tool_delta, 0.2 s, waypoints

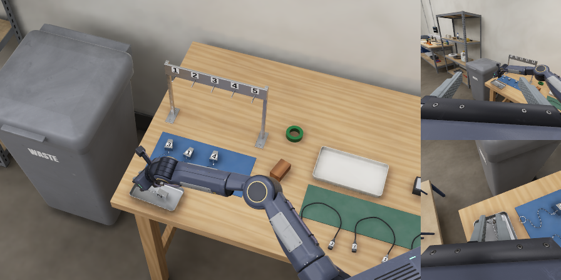R -274 1708 1056, -50 78 39, 61 0 79, 18. L -90 1296 371, -34 7 94, 94 4 34, 110. Camera 1791, -2 82 58, 100 2 0

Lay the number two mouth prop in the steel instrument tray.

R463504530500499500482 L500500500
